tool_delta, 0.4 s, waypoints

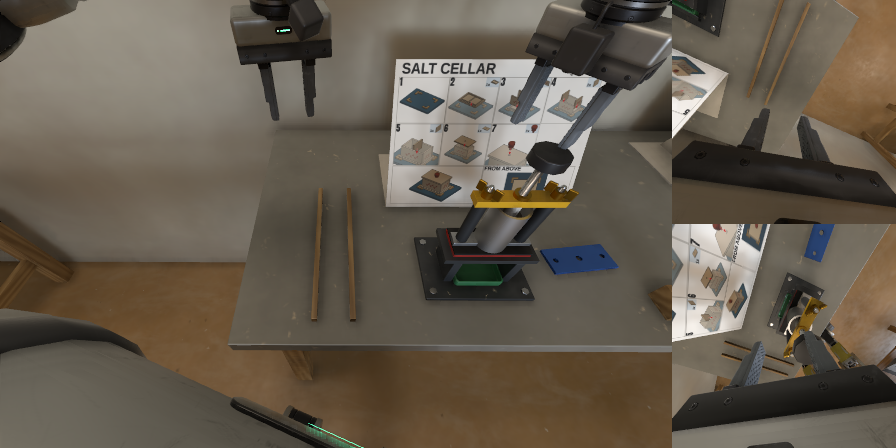R 267 212 327, 0 100 0, 59 0 -81, 56. L -64 227 393, 0 100 0, -98 0 -21, 40. Base. Head 20 52. Camera 508, 0 79 62, 100 0 0

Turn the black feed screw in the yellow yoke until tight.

R458512503500500500501 L500500500 B500500500 E499500
